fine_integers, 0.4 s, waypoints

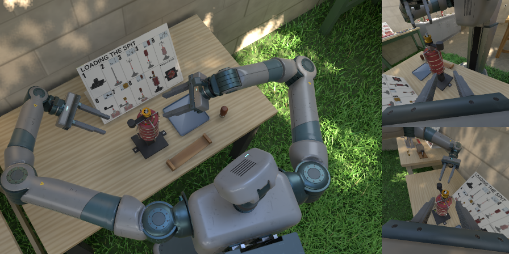R 481 112 1078, 17 73 -67, 97 -22 1, 66. L 521 346 950, -38 -79 -49, -89 45 -4, 50. Base. Camera -117 276 2338, 36 -16 -92, -27 -96 6
48083,11190,107838,-19376,-15526,-8766,6623,52058,34611,94957,11104,-18495,7029,5050,0,0,0

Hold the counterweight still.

49489,-1633,101714,-17628,-20485,-4851,6610,50852,30246,104205,9666,-19522,6579,5050,-2,8,2
